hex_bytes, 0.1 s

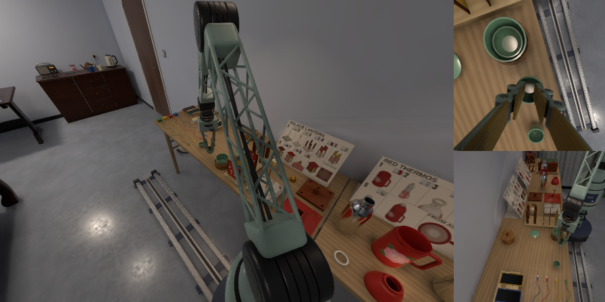R -124 716 893, 0 100 1, -96 0 -29, 26. Camera 825, 0 64 77, 100 0 0

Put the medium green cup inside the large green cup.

89C7907757FE7F9826D9E
